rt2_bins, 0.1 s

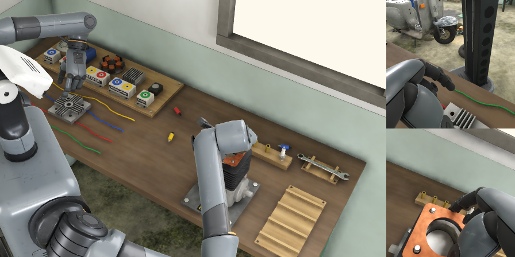R 566 -36 190, -11 24 -97, 93 38 -2, 61, tips 16 -6 123, 28 99 125, 6 45 64, -14 43 56. L 266 519 110, -45 8 -89, 8 100 5, 44, tips 17 -5 124, 27 -88 125, 6 -43 75, -13 -40 67. Base. Camera 13 -780 1219, 35 60 -72, 87 -48 2

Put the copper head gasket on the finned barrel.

0 128 128 126 128 128 128 133 128 128 128 128 128 128 128 128 128 128 128 128 128 128 128 128 128 128 138 128 128 128 128 128 128 128 128 128 128 128 128 128 128 128
